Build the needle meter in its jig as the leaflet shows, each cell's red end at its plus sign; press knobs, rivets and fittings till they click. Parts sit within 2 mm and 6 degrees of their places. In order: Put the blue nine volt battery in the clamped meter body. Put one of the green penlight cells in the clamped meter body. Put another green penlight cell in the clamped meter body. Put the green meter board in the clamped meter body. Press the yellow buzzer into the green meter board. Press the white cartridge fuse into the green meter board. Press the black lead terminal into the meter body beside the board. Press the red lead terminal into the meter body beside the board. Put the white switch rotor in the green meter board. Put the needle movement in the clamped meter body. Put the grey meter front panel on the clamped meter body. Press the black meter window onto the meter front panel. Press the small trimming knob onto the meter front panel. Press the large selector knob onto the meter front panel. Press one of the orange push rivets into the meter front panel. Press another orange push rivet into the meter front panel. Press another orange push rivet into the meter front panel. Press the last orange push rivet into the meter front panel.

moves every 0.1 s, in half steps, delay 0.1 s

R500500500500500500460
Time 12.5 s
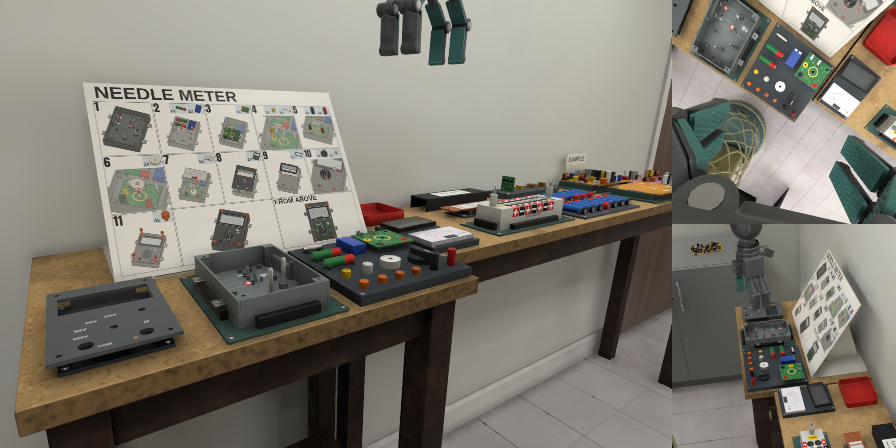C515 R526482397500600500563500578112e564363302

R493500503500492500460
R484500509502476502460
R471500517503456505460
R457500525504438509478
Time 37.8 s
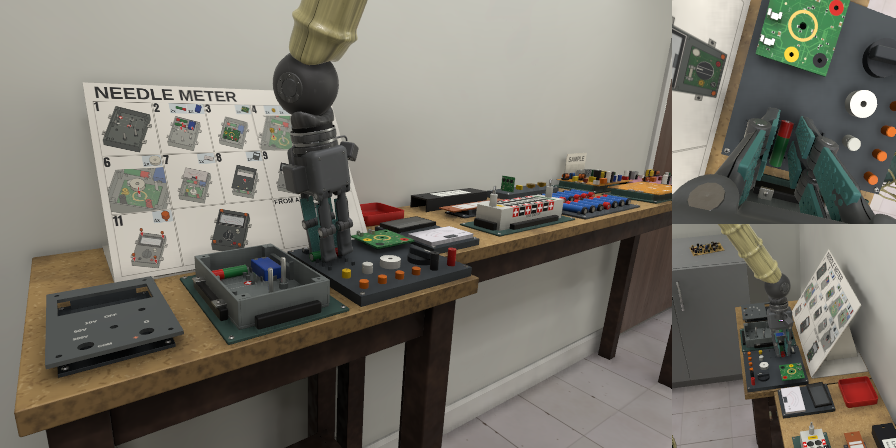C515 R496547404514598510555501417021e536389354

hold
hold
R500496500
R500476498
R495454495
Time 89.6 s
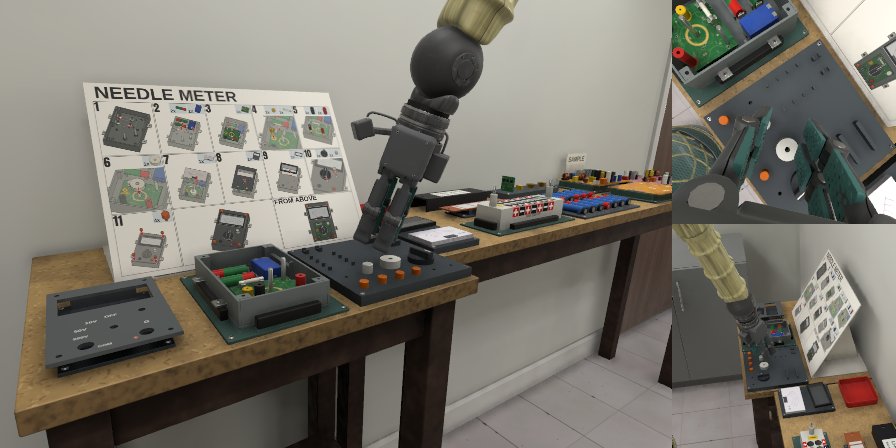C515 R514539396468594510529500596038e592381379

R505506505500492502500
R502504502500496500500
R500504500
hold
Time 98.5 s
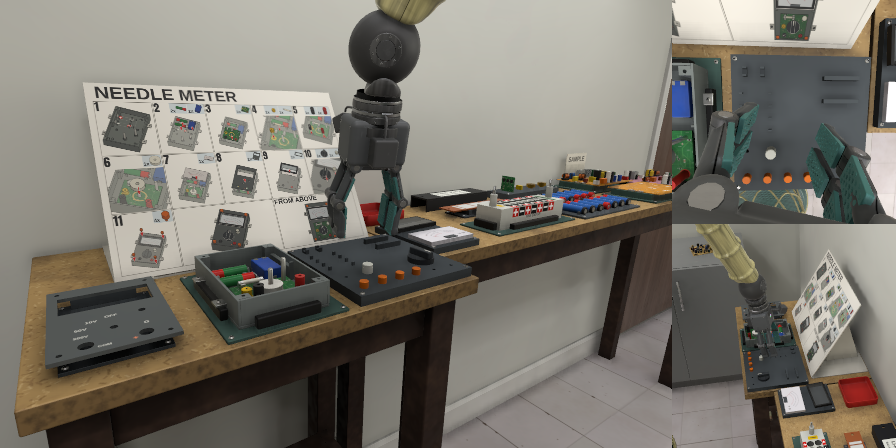C515 R512537404496598517599501516066e571377365

R578500573490576500500
R578500575490576500500e542510538
R576500575489576502500e547514541
R576502573491576504500e546514537
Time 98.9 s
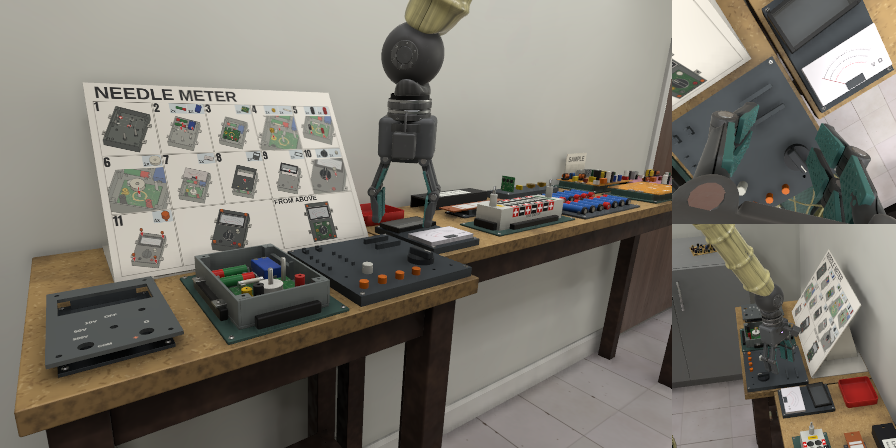C515 R527537418502600509594501467066e578379372

R570508565493568505500e537514533
R559512555495558505500e529516532
R541518542497542504500e515518527
R528522527498528502500
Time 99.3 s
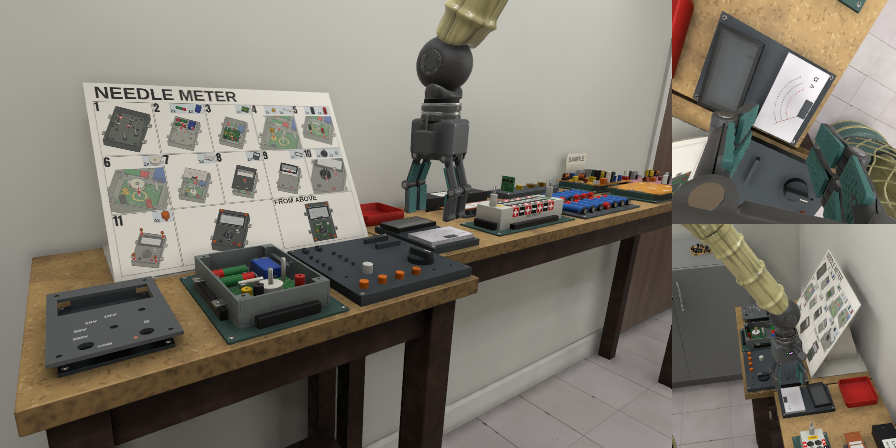C515 R542538432500600501566501425066e587382380

R514518513500514500500
R505514505500506500500
R500508500
R500506500
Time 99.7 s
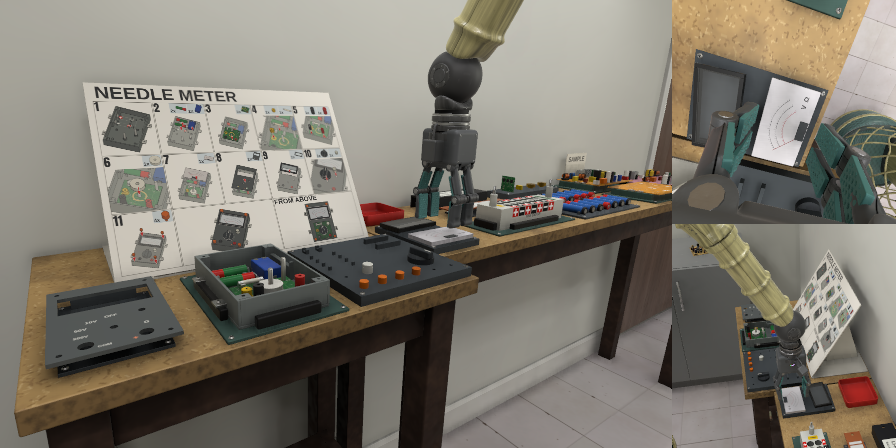C515 R546542436499600500555500416066e588385383

hold
hold
hold
hold
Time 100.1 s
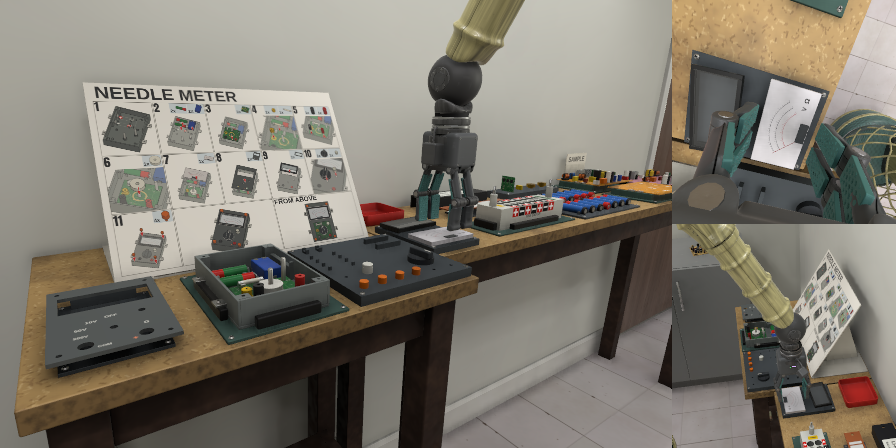C515 R546543436499600500555500416066e588385384

R500512498
R498524500
R498524500
R500516500
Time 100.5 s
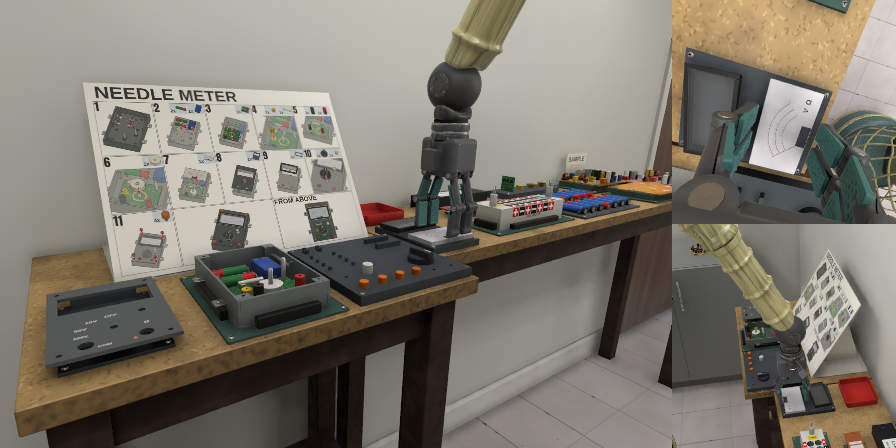C515 R546546436499600500555500416066e586387385

R500508498
R500504498
hold
hold
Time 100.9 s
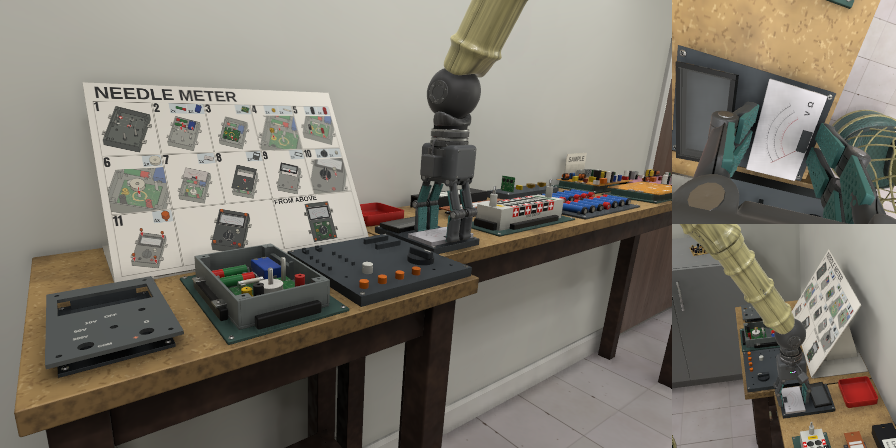C515 R546548436499600500555500416066e585388387

hold
hold
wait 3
R498498498502500498487
hold
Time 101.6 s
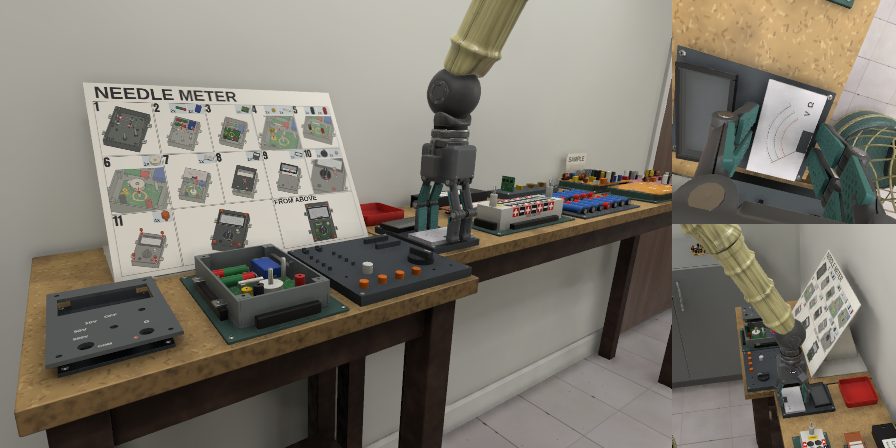C515 R546548436499600500555501416066e585388387

R498500498500500500500
R500500500
R500490500
R496470497500500500493
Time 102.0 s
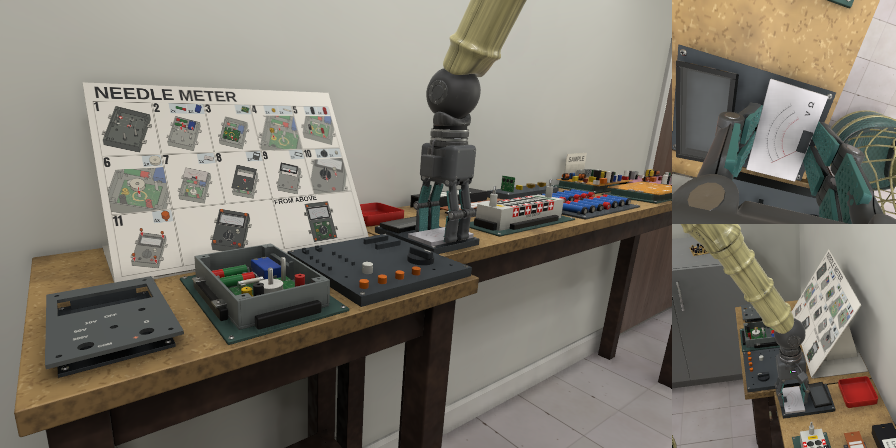C515 R546548436500600501555501416058e584388386

R482454487500500500504
R460448473e497472463
R436458458e477476461
R422472449e456482462
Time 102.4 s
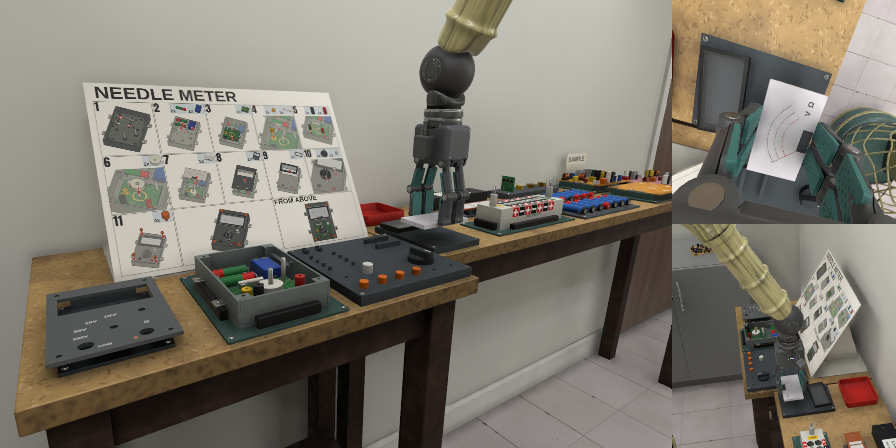C515 R540539432499600501555501416058e585383380

R415486442e444490463
R413494442e441496467
R413498442e443500469
R411498443e444502470
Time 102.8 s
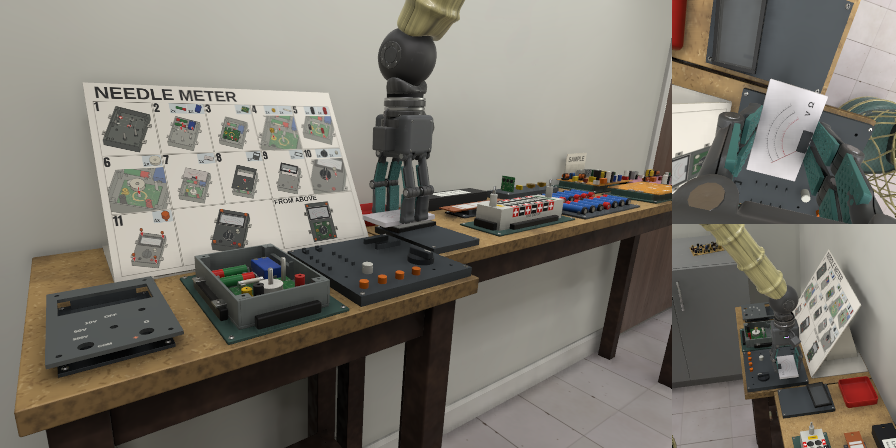C515 R522536420500600501555500416058e573381372

R411500441e443504469
R413500442
R413500442
R413498444
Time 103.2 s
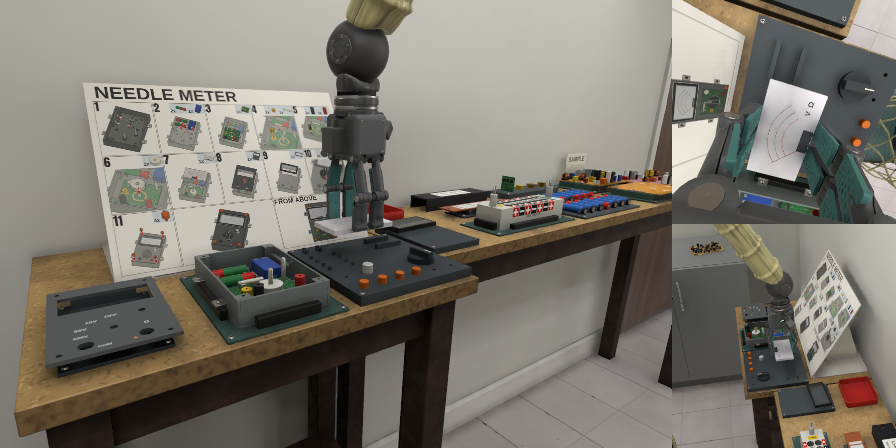C515 R503536407500600501555500416058e559381364

R413498444e449510468
R415500442
R415502444
R417506444
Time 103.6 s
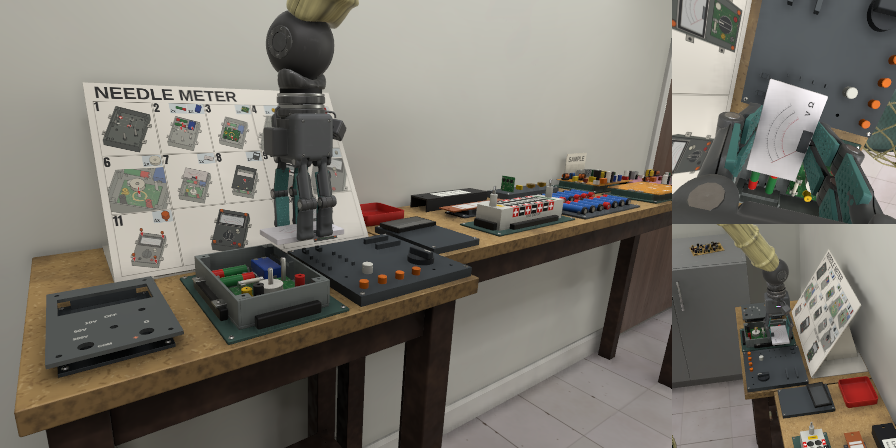C515 R484536395500600500555500416058e547383356

R427508452
R447510466
R469510480e482512499
R484512489
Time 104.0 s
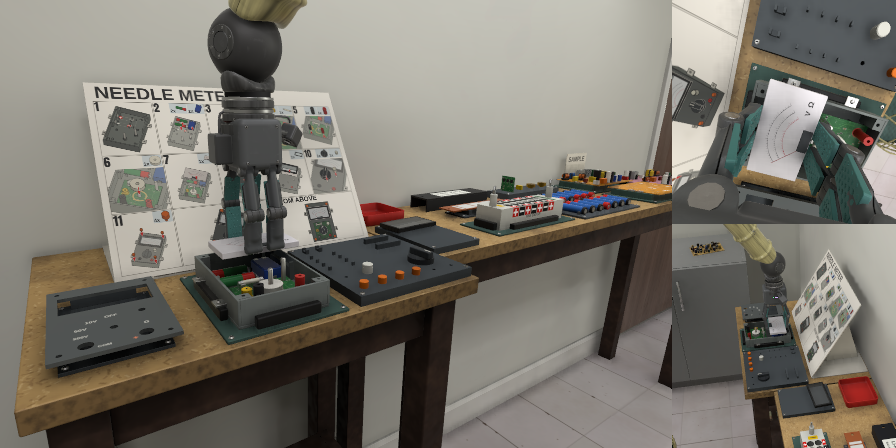C515 R470538386500600500555500416058e536387349

R493508495
R496504497
hold
R500500500
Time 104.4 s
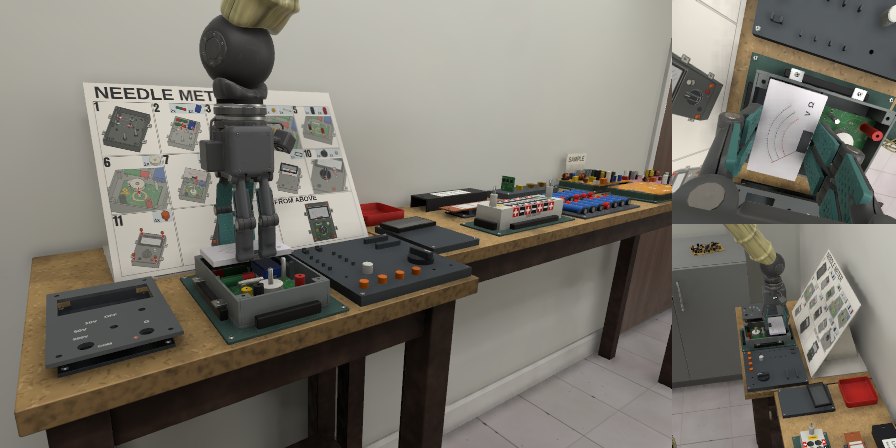C515 R469540385500600500555500416058e534388349

hold
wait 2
R502504500500498500500
R502508500
R500510500
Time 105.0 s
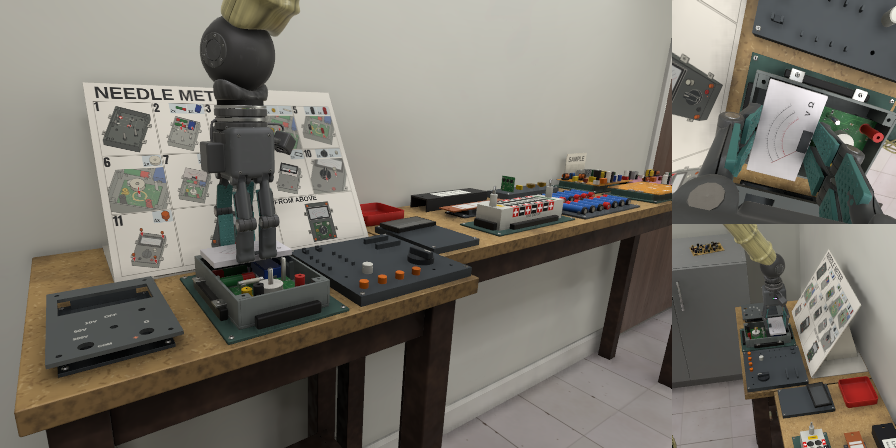C515 R469541385500600500555500417058e534388350

R498508500
R500508500
R500508500
R500506500
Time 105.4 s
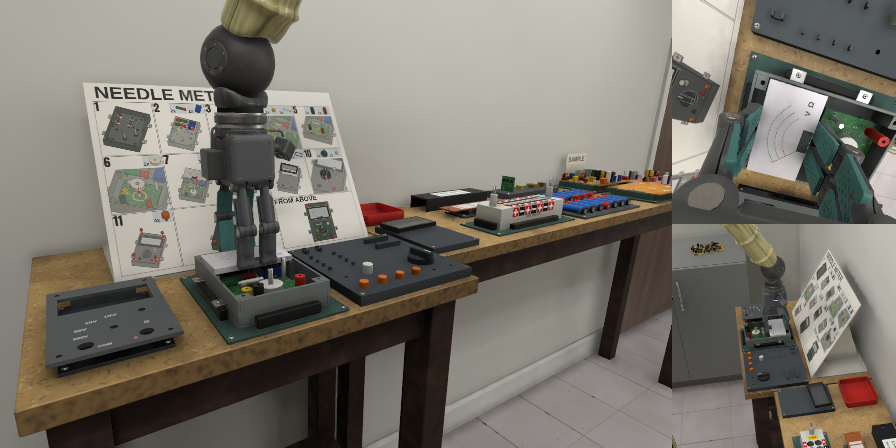C515 R469543385500600500555500417058e533389350

hold
hold
hold
R500504498
R500506498
